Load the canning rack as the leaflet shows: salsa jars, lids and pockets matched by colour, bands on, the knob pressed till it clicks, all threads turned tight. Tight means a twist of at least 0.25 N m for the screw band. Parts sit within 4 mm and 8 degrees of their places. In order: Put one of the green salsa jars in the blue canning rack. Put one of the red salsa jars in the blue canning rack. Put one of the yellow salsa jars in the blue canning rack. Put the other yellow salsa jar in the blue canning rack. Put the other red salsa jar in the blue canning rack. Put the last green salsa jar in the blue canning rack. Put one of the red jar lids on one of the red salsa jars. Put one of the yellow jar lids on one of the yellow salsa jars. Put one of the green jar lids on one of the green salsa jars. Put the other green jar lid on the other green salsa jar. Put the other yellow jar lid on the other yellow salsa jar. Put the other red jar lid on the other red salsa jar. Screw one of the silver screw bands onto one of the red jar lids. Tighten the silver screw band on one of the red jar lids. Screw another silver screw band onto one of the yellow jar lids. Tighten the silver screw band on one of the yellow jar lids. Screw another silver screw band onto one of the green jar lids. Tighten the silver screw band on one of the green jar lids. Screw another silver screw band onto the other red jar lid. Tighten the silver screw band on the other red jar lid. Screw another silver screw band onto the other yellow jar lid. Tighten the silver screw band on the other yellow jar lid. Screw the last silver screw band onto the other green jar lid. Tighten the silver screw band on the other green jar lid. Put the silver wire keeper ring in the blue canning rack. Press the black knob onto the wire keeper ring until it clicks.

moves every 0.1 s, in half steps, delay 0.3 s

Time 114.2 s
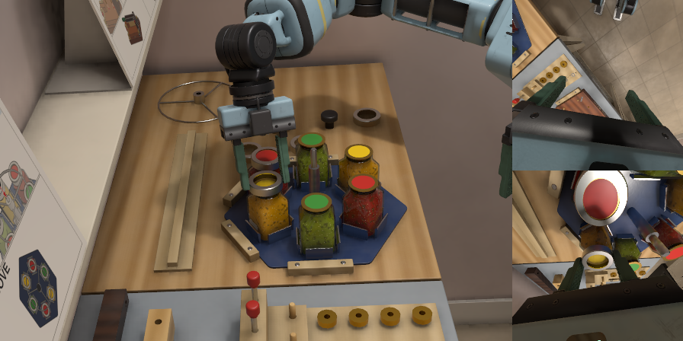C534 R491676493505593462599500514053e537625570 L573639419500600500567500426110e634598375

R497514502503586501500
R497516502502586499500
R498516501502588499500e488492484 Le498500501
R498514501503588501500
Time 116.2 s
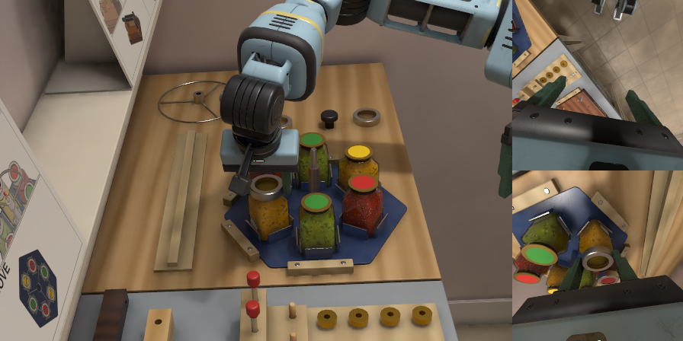C534 R491678494506592538401500514053e525613538 L573639419500600500567500426110e634598375

R501498502500482500500e501504509
R498498501500440500500
R497500502500406500500
R498500501500396500500e511506548
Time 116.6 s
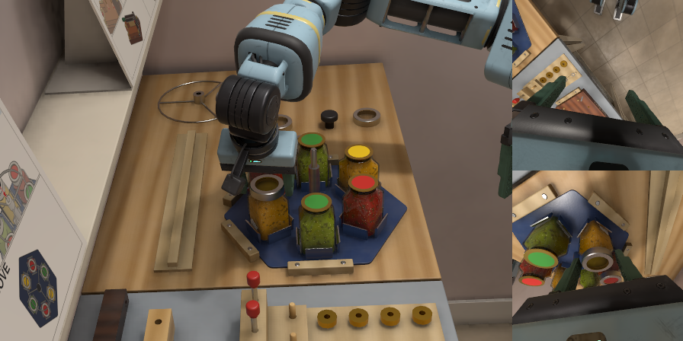C534 R491678493506593537401500516062e525613538 L573639419500600500567500426110e634598375

R498500501500394500500
R497498499500394500500
R497500499502394499500
R499500498502394499500
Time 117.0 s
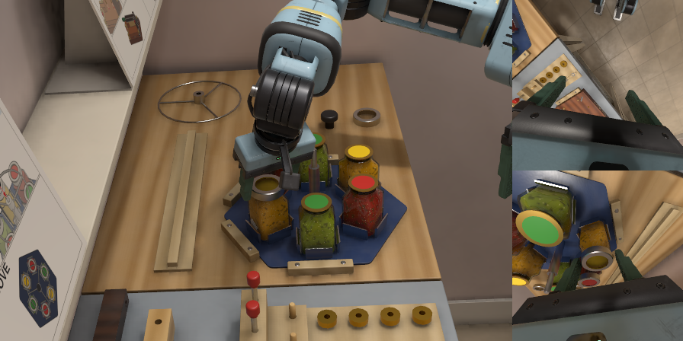C534 R491678494481593532414500450062e527614545 L573639419500600500567500426110e634599375

R500500500500396500500
R500500500500402500500
R500500500502408499500
R499502498502410499500
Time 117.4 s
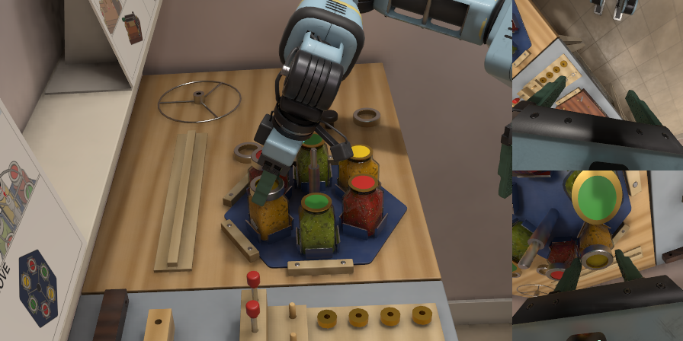C534 R490678493464593508478500402062e532618559 L573639419500600500567500426110e634599375

R499502498500412500500
R500500500500416500500
R500500500503416501500
R500500500501420502500
